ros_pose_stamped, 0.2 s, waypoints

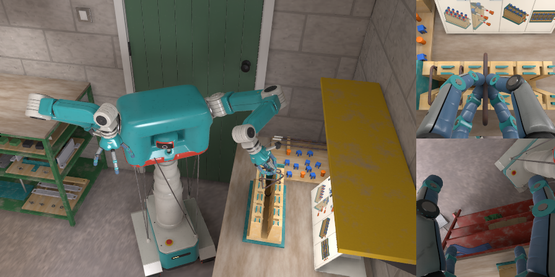R 322 -269 289, 0 0 -100, 0 100 0, 126, tips 0 -73 123, 72 0 123, 0 72 123, -72 0 123. L 537 323 243, 29 52 -81, 90 15 42, 3, tips 0 10 123, 11 0 123, 0 -7 123, -6 0 122. Base. Camera 1494 -293 1287, -74 26 -62, 33 95 1
right_pose: {position: {x: 0.3223, y: -0.2690, z: 0.2889}, orientation: {x: 0.000, y: -1.000, z: 0.000, w: 0.001}}
right_gripper: {position: 0.1261}
right_thumb: {thumb_x: 0.0000, thumb_y: -0.0726, thumb_z: 0.1232}
right_index: {index_x: 0.0724, index_y: 0.0000, index_z: 0.1233}
right_middle: {middle_x: 0.0000, middle_y: 0.0724, middle_z: 0.1233}
right_ring: {ring_x: -0.0724, ring_y: 0.0000, ring_z: 0.1233}
left_pose: {position: {x: 0.5375, y: 0.3230, z: 0.2434}, orientation: {x: -0.575, y: -0.757, z: -0.308, w: 0.043}}
left_gripper: {position: 0.0031}
left_thumb: {thumb_x: 0.0000, thumb_y: 0.0099, thumb_z: 0.1235}
left_index: {index_x: 0.0105, index_y: 0.0000, index_z: 0.1235}
left_middle: {middle_x: 0.0000, middle_y: -0.0066, middle_z: 0.1227}
left_ring: {ring_x: -0.0065, ring_y: 0.0000, ring_z: 0.1225}
base: {forward: 0.0000, left: 0.0000, turn_left: 0.000}

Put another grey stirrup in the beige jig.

right_pose: {position: {x: 0.3217, y: -0.2690, z: 0.2892}, orientation: {x: 0.000, y: -1.000, z: 0.000, w: 0.000}}
left_pose: {position: {x: 0.5420, y: 0.3178, z: 0.2334}, orientation: {x: -0.575, y: -0.757, z: -0.308, w: 0.041}}
left_gripper: {position: 0.0006}
left_thumb: {thumb_x: 0.0000, thumb_y: 0.0041, thumb_z: 0.1205}
left_index: {index_x: 0.0017, index_y: 0.0020, index_z: 0.1196}
left_middle: {middle_x: 0.0020, middle_y: -0.0033, middle_z: 0.1216}
left_ring: {ring_x: -0.0035, ring_y: 0.0020, ring_z: 0.1215}
base: {forward: 0.0001, left: 0.0000, turn_left: 0.000}
